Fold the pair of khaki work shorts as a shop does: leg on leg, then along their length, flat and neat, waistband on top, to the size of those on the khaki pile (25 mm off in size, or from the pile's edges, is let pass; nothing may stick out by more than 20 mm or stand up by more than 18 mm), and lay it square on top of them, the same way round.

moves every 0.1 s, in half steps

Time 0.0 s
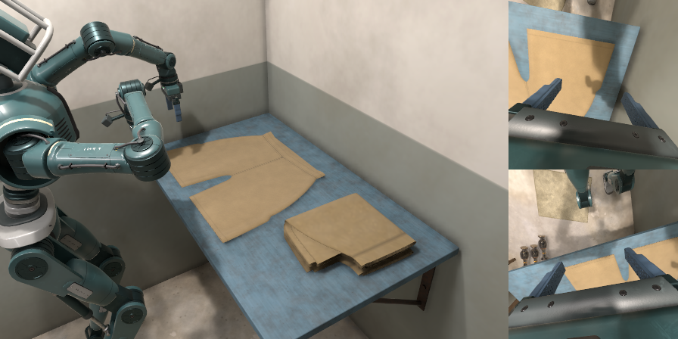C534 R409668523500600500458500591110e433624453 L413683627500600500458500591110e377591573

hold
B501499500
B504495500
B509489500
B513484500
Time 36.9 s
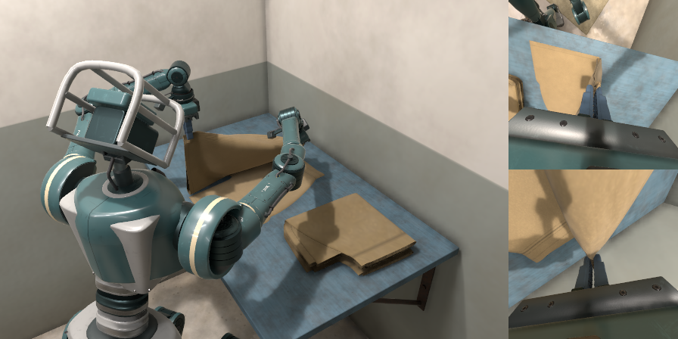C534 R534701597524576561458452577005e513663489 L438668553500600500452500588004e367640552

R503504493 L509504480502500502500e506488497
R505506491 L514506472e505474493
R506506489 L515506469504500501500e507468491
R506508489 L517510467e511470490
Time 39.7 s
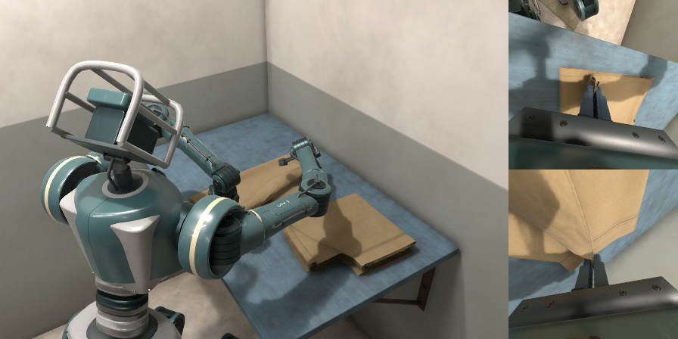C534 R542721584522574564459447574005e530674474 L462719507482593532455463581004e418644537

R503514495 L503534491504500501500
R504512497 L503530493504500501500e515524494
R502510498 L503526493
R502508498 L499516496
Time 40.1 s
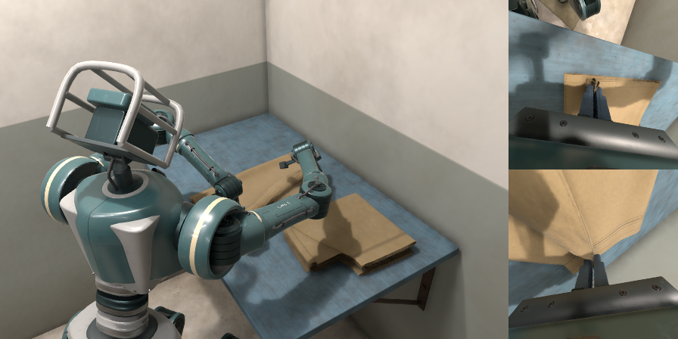C534 R543723583522574564459447574005e530675474 L463725506481592534455461581004e421649536

hold
hold
hold
R499496504 L497488509
R497490507 L494474515498500498500
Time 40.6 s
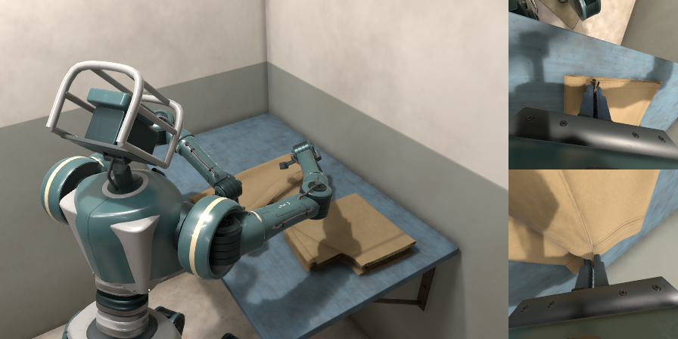C534 R543723583522574564459447574005e530676473 L462724506481592534455461581004e421648536

R495484507 L489462522495500497500
R495482507 L488456524493500497500
R493480509 L486450527493500497500
R493478509 L485444531493500497500
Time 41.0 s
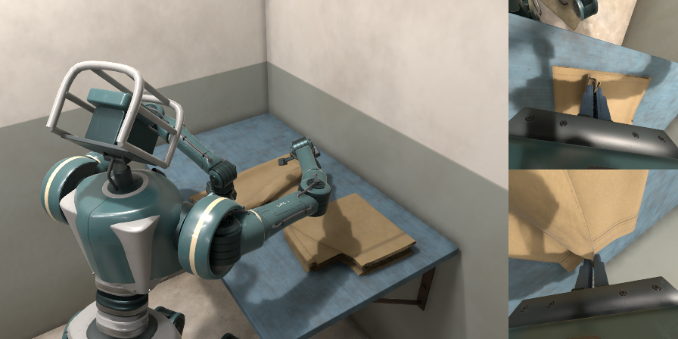C534 R542719585522574564459447574005e529674475 L460715511484594530454466582004e413644541

R493478509 L483438533493500497500
R495478509498500498500 L483434533491500495500
R495478509 L481432535489500496500
R494476511498500498500 L478432540489500494500e432472519
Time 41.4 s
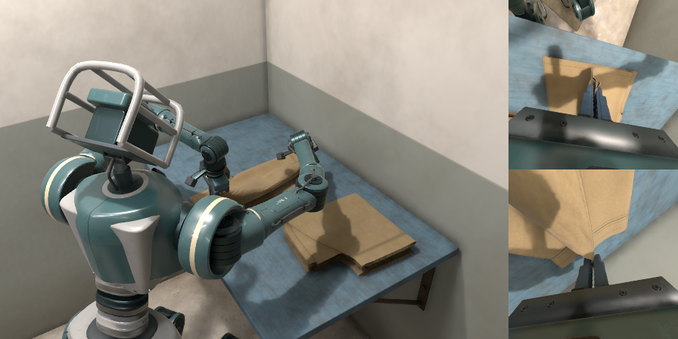C534 R540715587522574564458448575005e528671477 L456702518487596523454473584004e401639546

R492478511 L477432544489500494500
R490478514 L475434548489500494500
R490478514498500498500 L476436550489500494500
R492478513 L474440551489500494500
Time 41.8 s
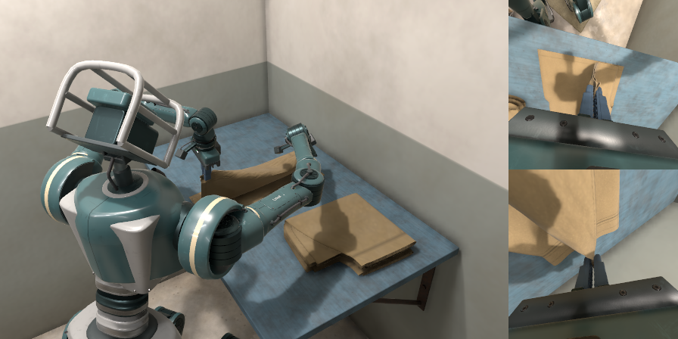C534 R539710589522575563458449575005e525669480 L452688527492598515453483586004e387635549

R492480513 L474444551489500494500
R492480513 L474450551491500495500
R492480513 L473456549491500495500
R492482513498500498500 L473460549493500495500
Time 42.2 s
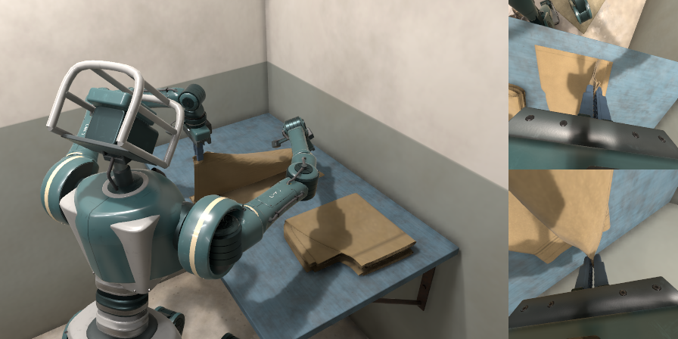C534 R537706592522575562458450576005e522666483 L446677538496600508452491587004e376634550

R494486511 L475466546493498495500
R494486511 L476472540493498497500
R497488509 L479476536493500497500
R495490507 L484480529e481494497
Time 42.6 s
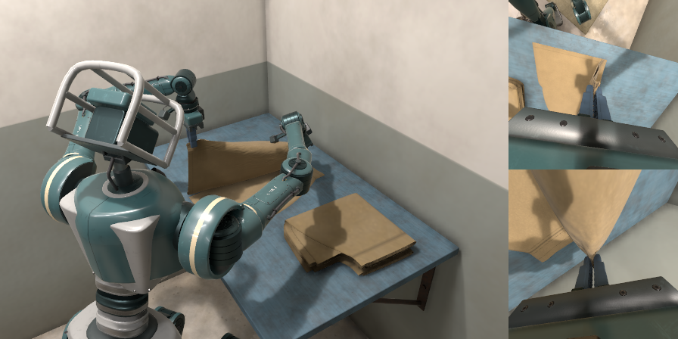C534 R535703594523576561457451576005e518665486 L441671547499600503452497587004e369635550

R499494504 L491488518498500498500
hold
R500500500
hold
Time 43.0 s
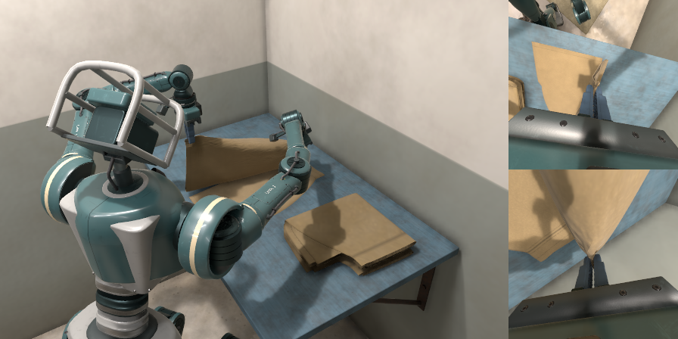C534 R535702595523576561457451576005e518664486 L440670549499600502452498588004e368634550

hold
hold
hold
hold
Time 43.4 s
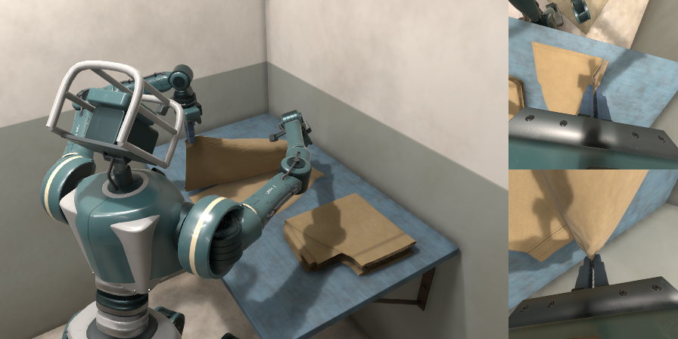C534 R535703595523576561457451576005e518664486 L440670549499600502452498588004e368634550

hold
hold
hold
hold
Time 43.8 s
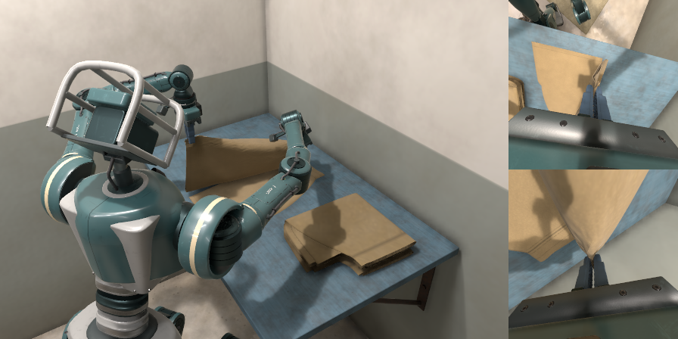C534 R535703595523576561457451576005e518664486 L440670549499600502452498588004e368634550

hold
hold
hold
hold
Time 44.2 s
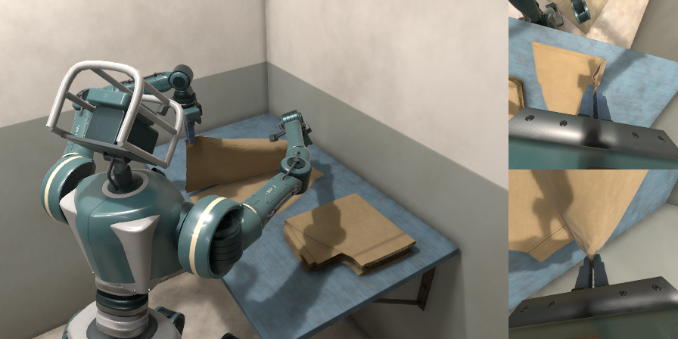C534 R535703595523576561457451576005e518664486 L440670549499600502452498588004e368634550

hold
hold
hold
hold
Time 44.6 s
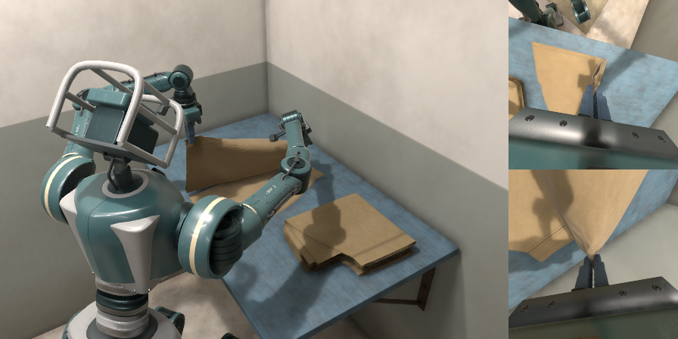C534 R535703595523576561457451576005e518664486 L440670549499600502452498588004e368634550

hold
hold
hold
hold
hold
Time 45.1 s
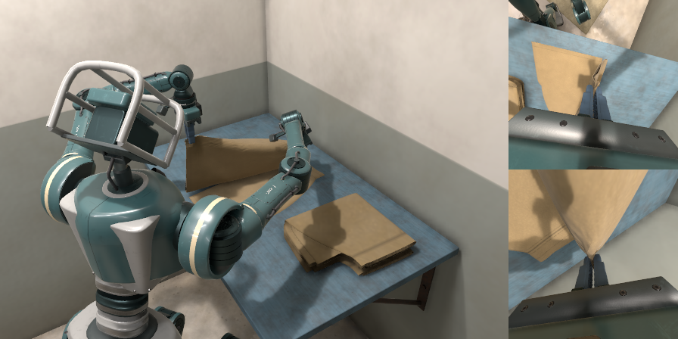C534 R535703595523576561457451576005e518664486 L440670549499600502452498588004e368634550

hold
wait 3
R502504498 L503506493
R503510495 L506514487500500502500
R505514493 L507522483502500502500
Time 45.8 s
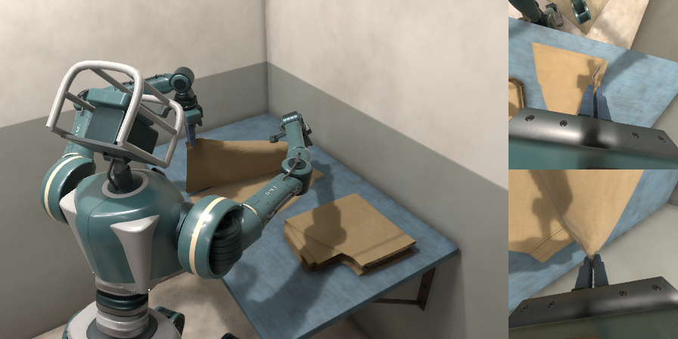C534 R535704594523576561457451576005e518665486 L441671547498600502452497587004e368634550

R505514493 L509524480504500501500
R505514491 L511526478504500501500
R505514491 L512526476505500503500
R507514491 L514528473505500503500
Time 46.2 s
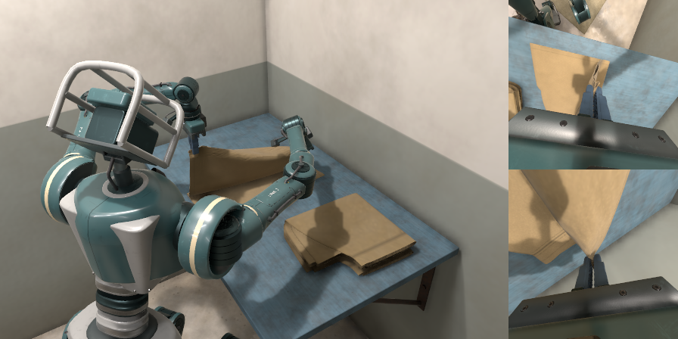C534 R537707592523576561457451576005e520666484 L443677543496600506452493587004e371635551

R507514491 L515530469505500503500
R505514491 L517534467507500503500
R505514491502500502500 L517536467507500503500
R507514493 L517536465507500503500
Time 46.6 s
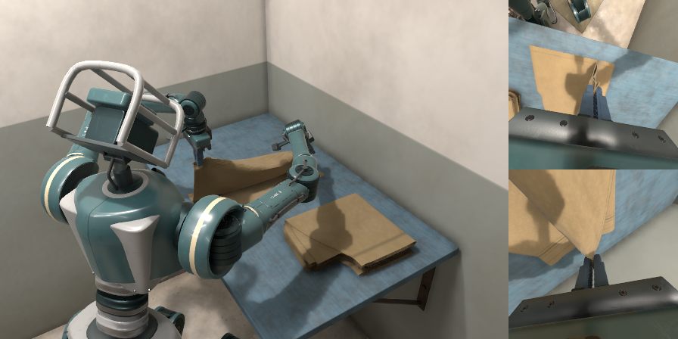C534 R538710591523575562458450576005e523668482 L447684536494599511452488587004e377636551

R507514493502500502500 L519538465507500503500
R505516491502500502500 L519540465507500505500e540500496
R507516491 L519542465509500505500e545498493
R507516491502500502500 L519542465509500505500
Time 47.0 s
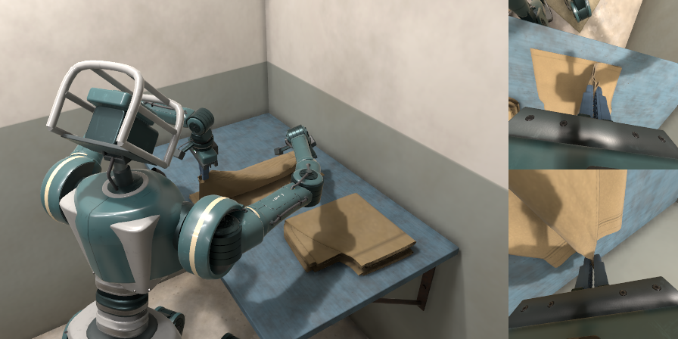C534 R539713589522575563458449575005e525670480 L450693528491598517452481586004e385637550

R503514493504500501500 L517544465509500505500
R505514493 L517546467509500505500
R505514493502500502500 L517546467509500505500
R505514493502500502500 L515544467509500505500
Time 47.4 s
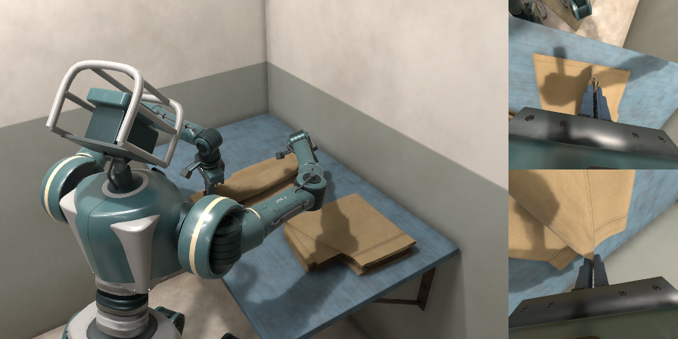C534 R540716587521573564459447574005e527672477 L454702522487597523453474584004e395639548

R505514493502500502500 L515544469509500505500
R505512493502500502500 L514544472509500505500
R505512493504500501500 L512542474507500505500
R503514493 L512540476507500505500
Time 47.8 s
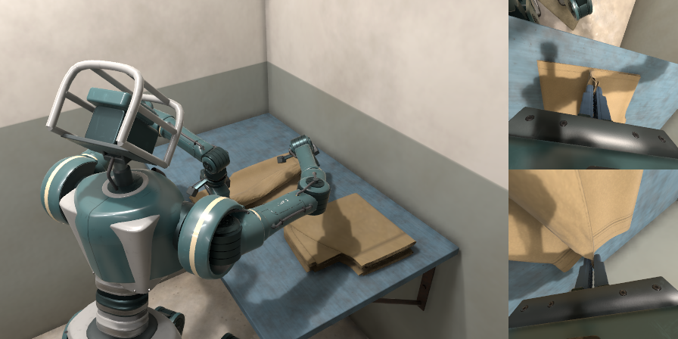C534 R541718586521572566459445573005e529673475 L457711516484595528454467583004e405642545

R503514493502500502500 L511540478507500505500
R503512495 L509538480507500503500
R505512495502500502500 L507536483507500503500e532510483
R503512495 L506532487
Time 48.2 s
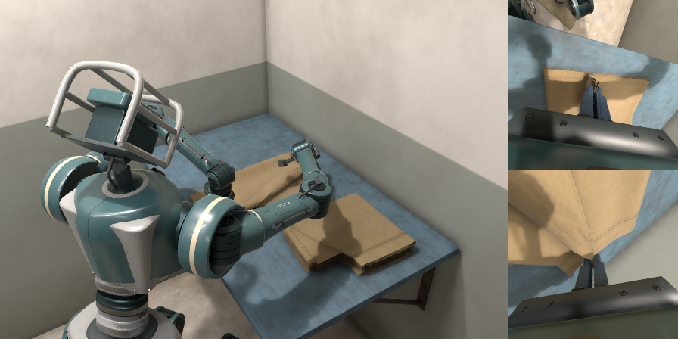C534 R542721585520571567460444572005e530675474 L458719512482593533455462581004e413646541

R503512495502500502500 L506530489505500503500
R502508498 L504526489
R502508498 L503524491504502501500
R502504500 L501514496
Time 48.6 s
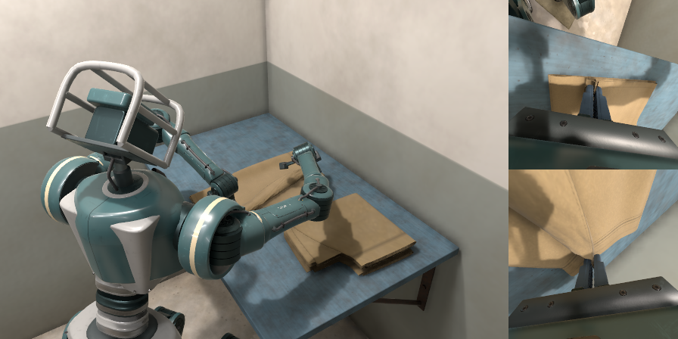C534 R542723584520571568460443572005e530676473 L459725510481591536456460580004e417649539

hold
R500500500
hold
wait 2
R503496495500500500509 L503498495500500502511
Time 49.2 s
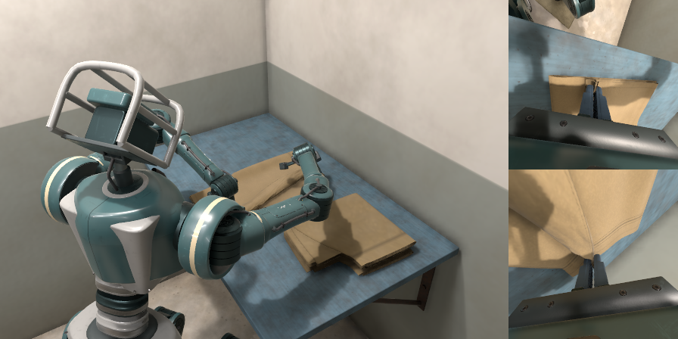C534 R542723584520571568460443572005e530676472 L459725510481592536456460580004e418649538

R505492491500500500520 L506494489500498502521
R506488489 L508492487
R506488489500500500519 L508492487500500500516
R506490489 L508494487
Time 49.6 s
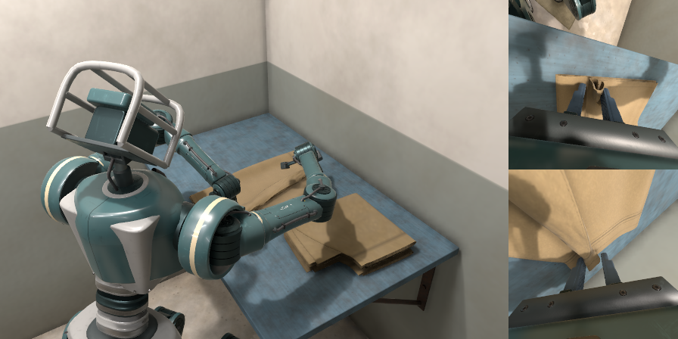C534 R543721582520571568460443572034e533676470 L461723507480591536456459580033e420649537

R506490489500500500512 L508494487500500500512
R506490489 L508492487
R508490489500500500512 L508492489500500500512
R506490489 L508492489
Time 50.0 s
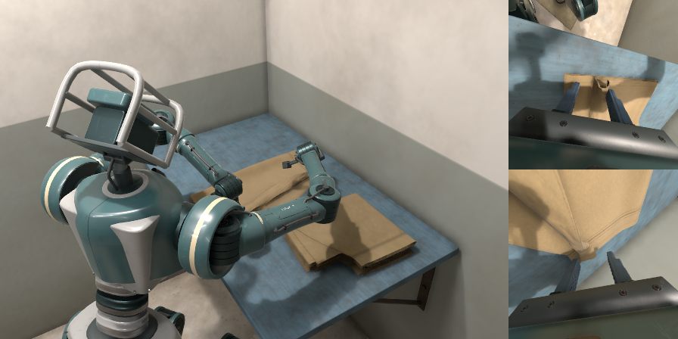C534 R545719580520571568460443572055e535675468 L462722505480591535456459580054e422649535

R507490491 L506494489
R503492493 L503496491
hold
R500500500
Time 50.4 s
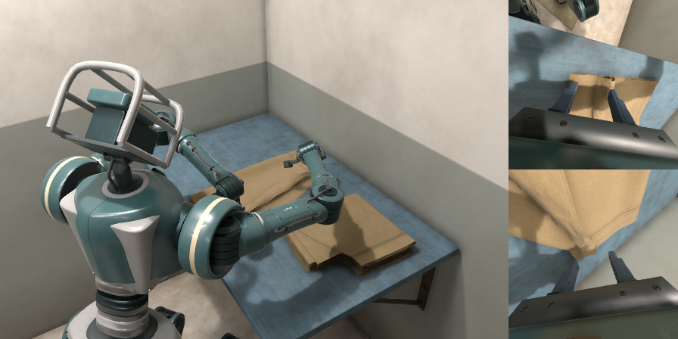C534 R545717578520571568460443572056e536674466 L463721503480591536456459580057e423648534

hold
R500500502500500500495 L500498500500500500495
R496492503498500500500 L501492504498500498500
R493484505496500501492 L502482510493500495487
R487478506494498499500 L500474514491500495500
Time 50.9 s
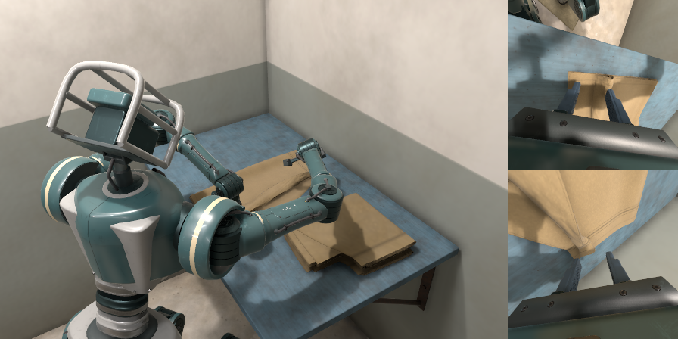C534 R545716579520572567460444572044e535673467 L463719504481592534455462581044e421648535

R485478506491498497491 L501472516491500495492
R485482504489498498500 L499476518491500493500
R480486503489498498495 L499482520489500492495
R476494502488498498500 L498492527487500492500
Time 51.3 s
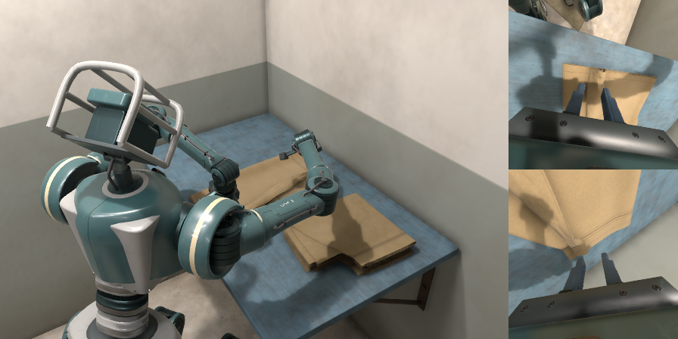C534 R541712580520576562458449575030e533670471 L463714508486595527454470583031e415646540

R472498500486498500495 L498500529485500492495
R465502499484498501500 L497502535485500492500
R461504494484496501495 L498502539485500492495
R456504493484496501500 L496504541484500490500
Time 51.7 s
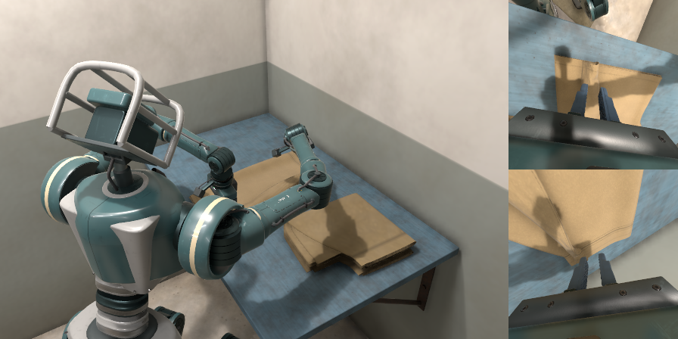C534 R534712579518582554457458580020e530668475 L463714514491598516453482586021e405649546

R454504491484496501495 L496504541484500490495e447514525
R452504491484498499500 L496504541484500490500e451510520
R450506490484496499500 L498504541484500490500
R450508492482496501500 L498506537484500490500
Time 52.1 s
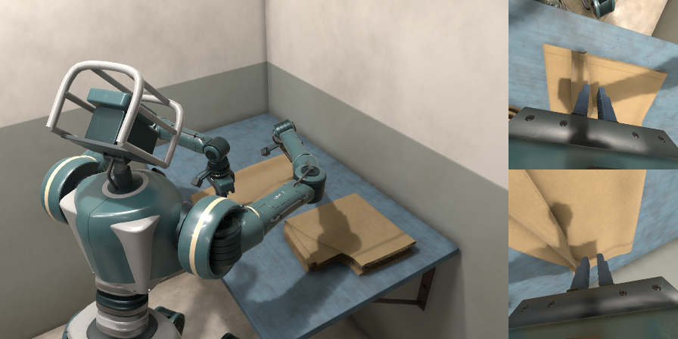C534 R524713578517588544454467583015e526666479 L462715523498600504452495588016e395651551

R450508494482498503500 L499508535485500492500
R450512494484498502500 L501512534487500492500
R450518494484498502497 L505518532487500492497
R457524495484498502497 L504520526489500494500
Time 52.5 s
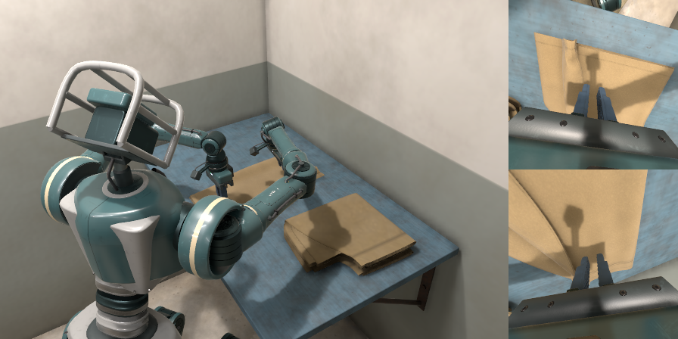C534 R514716576515593534453477585014e520666484 L463718530504600493452508587015e388656553

R467526495486498502500 L503522518491500493500
R481526495488498502500 L502524510491500495500
R489526496492500499500 L501524504493498497500
R496526499494500499500 L500524500495500497500
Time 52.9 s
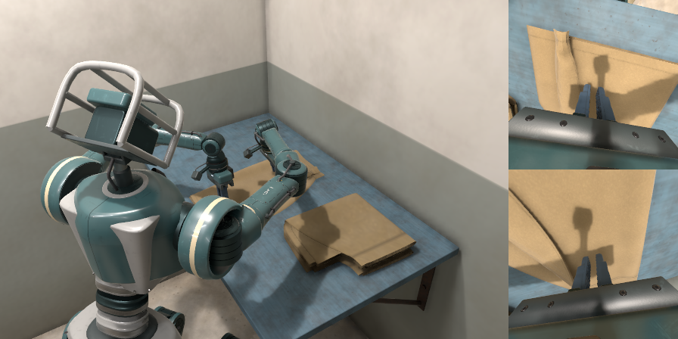C534 R509721575514596526452484586012e515667488 L463722533507599487452515586013e385661553

R498524498496500499500 L500524498495500497500
R500516500498500498500 L500516500
R500506500
hold
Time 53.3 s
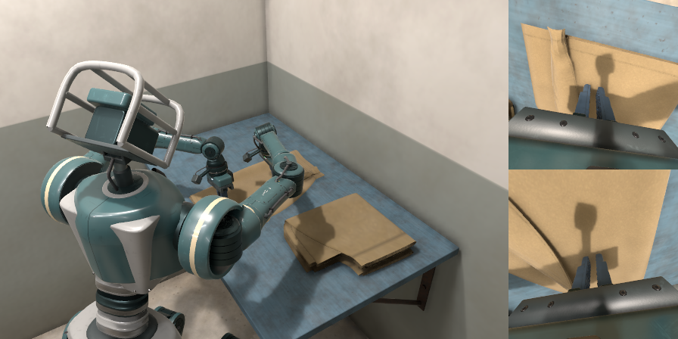C534 R509725575515596523452486587012e513669489 L463726532509598485452518586013e385664554

hold
R503500495 L503500495502500502500
R507502491498500498500 L505500491505500503500
R510502486 L508502487507500503500
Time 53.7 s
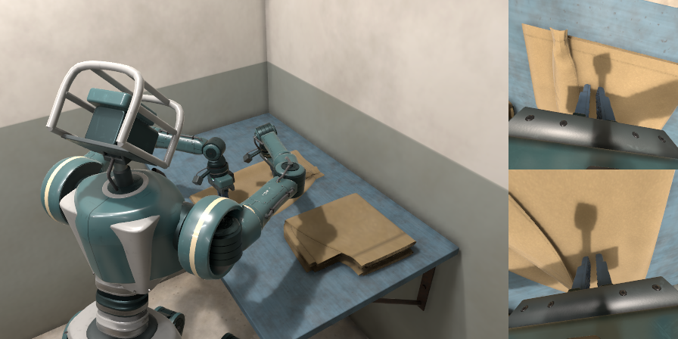C534 R509725574515596523452487587012e514669488 L464726531507599487452515586013e386663553

R510502484496500499500 L508502485507500503500
R513502480496500499500 L511502480505500503500
R513502478495500497500 L513500478505500503500
R516500475495500497500 L514500475
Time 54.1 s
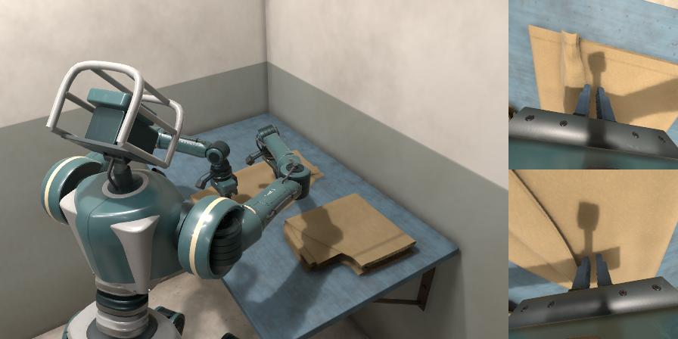C534 R512725570517597520452490587012e518669486 L466726527505599491452511587013e390662552

R516500471495500497500 L516500473
R519500469496500499500 L516500471e521492495
R521502466496500499500 L517500469
R521500466493500497500 L519500467
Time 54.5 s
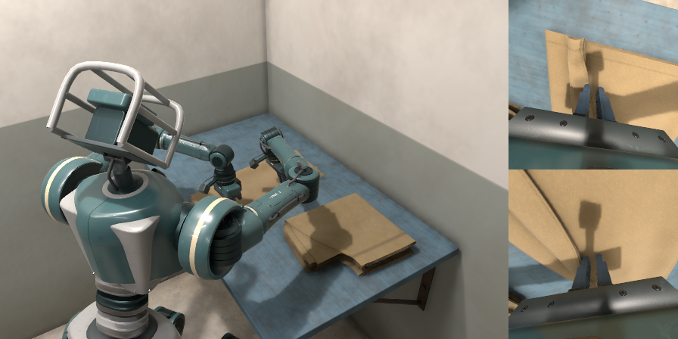C534 R516725563518597517452494587012e523668482 L469726521505599491452510587013e395661551

R521500466493500497500 L519498467
R521498466493500497500 L519496467
R523496464493500497500 L519496469
R523496464 L519496467
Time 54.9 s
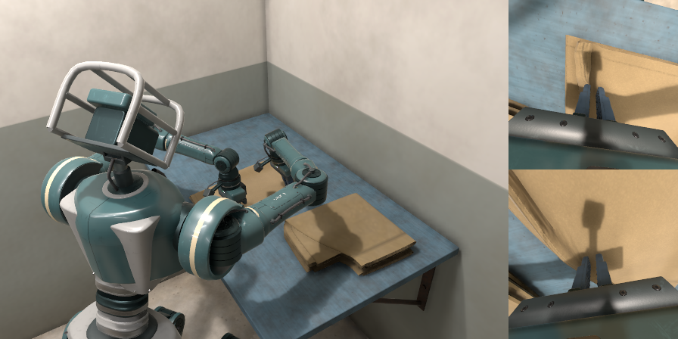C534 R520725556521597513451499587012e528667477 L473725514505599491452510587013e401661549

R525496464496500499500 L517494467502500502500
R525494464 L519494467
R523492466 L519492467502500502500
R520490471 L518490471504500501500
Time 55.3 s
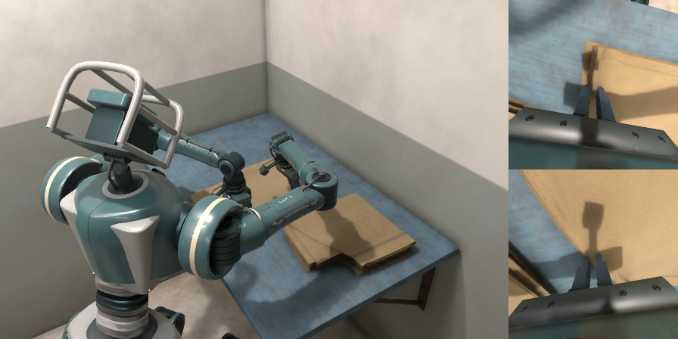C534 R525723549521597512451500587012e533667471 L477724507504600493452508587013e408661546

R516488475 L514488473504500501500
R513484478 L513484478504500501500
R511482482 L511480482505500503500
R510478484 L510478484505500503500
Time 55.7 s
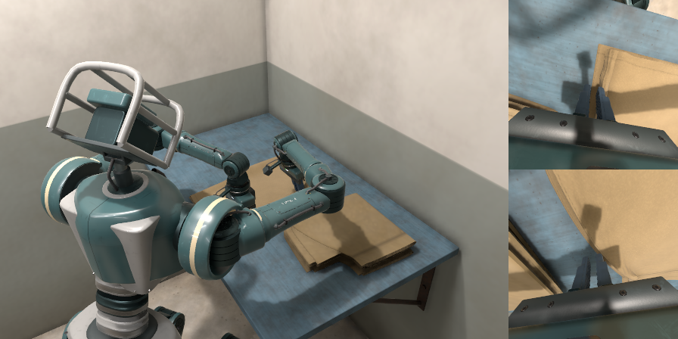C534 R528720544521597512451500587012e537665466 L480721503502600496452504587013e413658543

R508476487 L508476487505500503500
R506476489 L504476489
R505476493 L505476491502500502500
R503478495 L503478493502500502500
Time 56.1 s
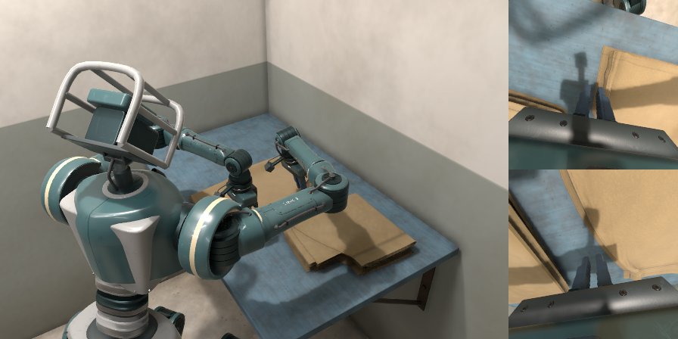C534 R529715542521597512451500587012e539663464 L481716500501600499451502587013e416655541

R501480496 L503480495504500501500
L502488498
hold
R500500500
hold
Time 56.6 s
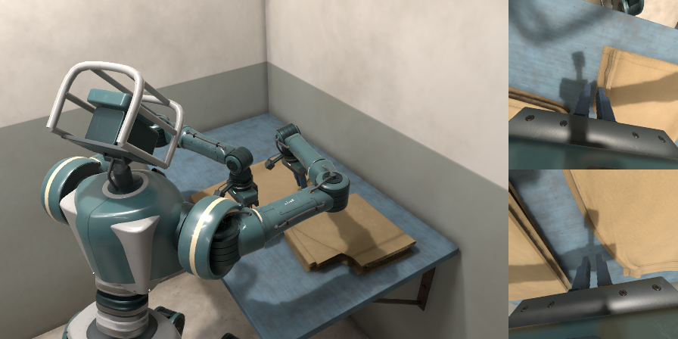C534 R529713542521597512451500587012e539662464 L481713500500600500451500587013e417653540

R500500500500502502503 L500500502500502500503
R500498500499506504500 L497498509498506502500
R498498498497510509500 L493496517498510502503e487492508
R496496499498514511500 L490496526498516502500
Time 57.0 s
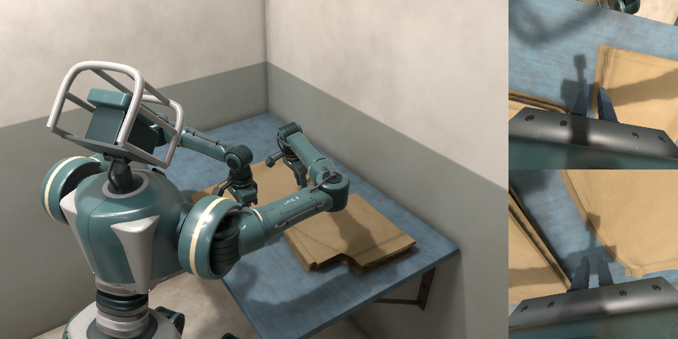C534 R529712541518598510456499590015e539662464 L480713502499600499456500590017e416653540

R498496498496516513505 L491496530500518502503
R498494498496518515500 L489494532501520504500
R496494499496518515503 L488492536501522504503
R493494497495522517500 L488492540499524504500
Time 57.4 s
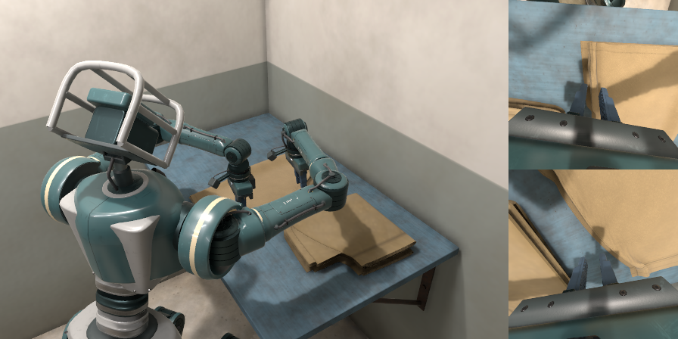C534 R528711541508600505468498595023e538662465 L478712510497600500470499595023e413652543

R493496497495522519503 L486494543499524504503
R493496497495524521500 L487494545499526504500
R493496497493526521504 L487494549499528504504
R491496497493528521500 L486494553499530504500
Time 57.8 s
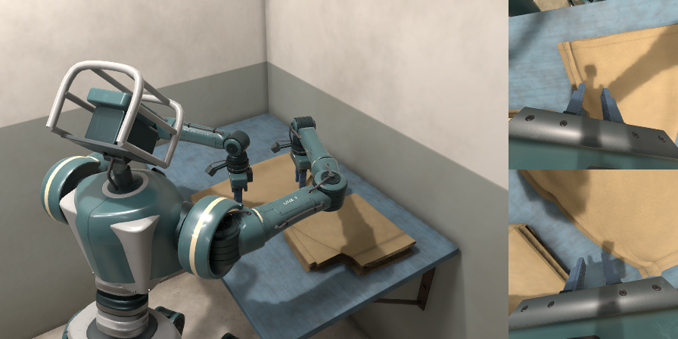C534 R527710540494600501486499599030e537663466 L475710519493600499489500599030e409653545

R489498498495528521505 L487496557501532506505
R489498498499532518500 L487496561501534506500
R488500498500534514505 L488496563501536508505
R483500497502536512500 L486498565503538508500
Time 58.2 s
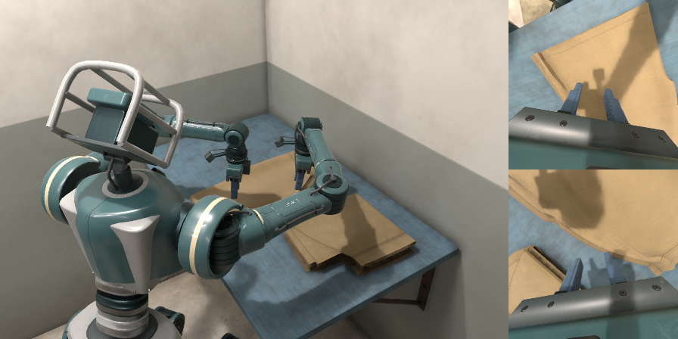C534 R524710540481598502509499600040e538664465 L473709532488599502514500599040e405653547

R479500495504538512504 L488498567503538508505
R475500494504538512500 L491496570503538508500e496490501
R473500496504538514505 L493496570503538508504e498490500
R471500494504536514500 L494498568503538508500e500492498
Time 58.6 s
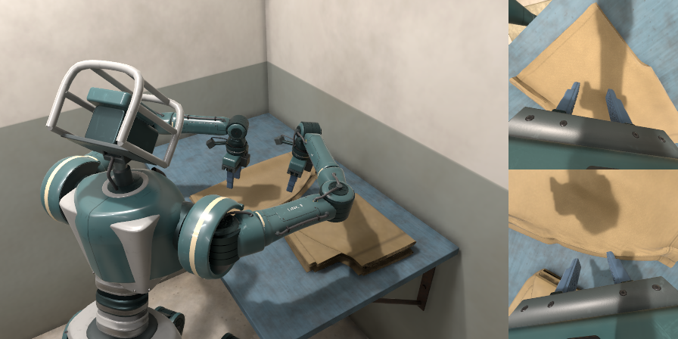C534 R519710539475596511536499593049e541666460 L471709546484598507541500591049e404652547

R470500493504536512504 L494500566503538508504
R470504493504536512500 L498500563505536507500
R473500494506536511504 L499500561507532507504
R471504494508534511500 L501506557507532507500
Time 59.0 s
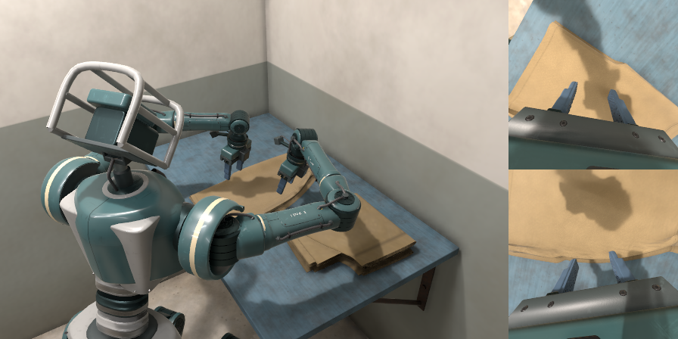C534 R513710538471593522559499581057e543669454 L471709559482597515562500579057e405651546

R469506495509532509504 L504508552507530505504
R470506493509530507500 L506508550507528505500
R470506491507528507503 L505510548507526505503
R470508493507526509500 L505512546505524505500
